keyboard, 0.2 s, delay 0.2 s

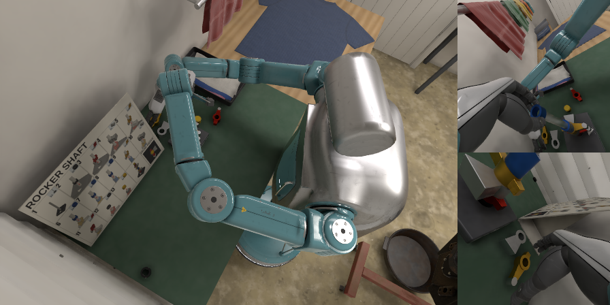R -182 965 616, -26 96 11, -38 0 -93, 96, tips 15 -11 124, 21 105 124, 4 104 126. L -49 728 533, -3 100 2, -6 2 -100, 22, tips 15 -28 124, 22 -66 125, 4 -64 125. Base. Camera 1012, 10 90 43, 99 -11 0

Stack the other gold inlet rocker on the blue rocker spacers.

R> d1 f9 s1 L> f6 x15
